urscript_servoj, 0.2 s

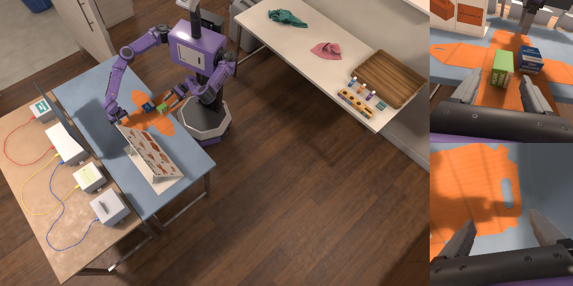R joints 95 22 62 46 87 92 -76, 657 -239 39, -4 2 -100, 93 -37 -4, 94. L joints 94 4 48 130 -39 118 89, 380 -48 49, 88 -35 -33, -36 -93 0, 68. Torso joints 696. Base. Camera 1169 717 1574, -39 -20 -90, -48 88 1
servoj([1.6621, 0.3811, 1.0827, 0.8050, 1.5139, 1.5983, -1.3225]) # right
rq_move(0) # right
servoj([1.6388, 0.0669, 0.8464, 2.2649, -0.6748, 2.0628, 1.5481]) # left
rq_move(71) # left
set_torso([0.696])
set_base([0.000, 0.000, 0.0000])

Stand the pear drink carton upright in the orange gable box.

servoj([1.6616, 0.3804, 1.0828, 0.8041, 1.5137, 1.5975, -1.3223]) # right
servoj([1.6162, 0.0859, 0.8603, 2.2057, -0.6431, 1.9776, 1.5580]) # left
set_base([0.000, 0.000, -0.0001])
